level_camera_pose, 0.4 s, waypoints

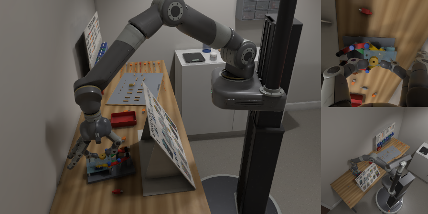R -252 671 807, 3 100 1, -96 3 -26, 27, tips 0 -27 158, 30 117 163, 0 24 160, -30 119 162. Base. Camera 1611, -2 50 87, 100 4 0
R437668452503600501404503474027t500500500i500500500m500500500r500500500 B500500500

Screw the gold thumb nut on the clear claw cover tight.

R437668451501600502454503411027i500507493r500506494
